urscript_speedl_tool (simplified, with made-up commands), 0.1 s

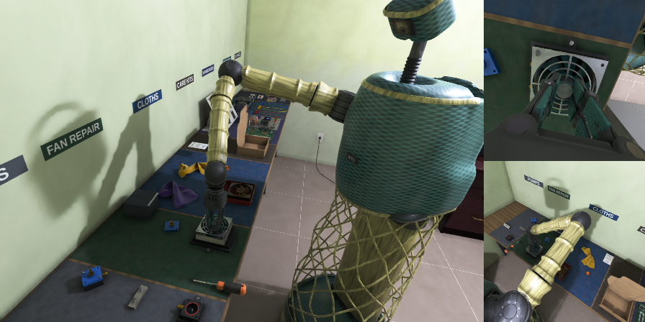R -67 770 876, 0 100 -1, 94 0 -34, 25. Base. Camera 858, 3 48 88, 100 -6 0

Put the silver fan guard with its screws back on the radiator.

speedl(in_tool([0.002, -0.009, 0.016, 0.00, 0.00, 0.00]), a=5)
rq_move(252)
set_base([0.000, 0.000, 0.00])
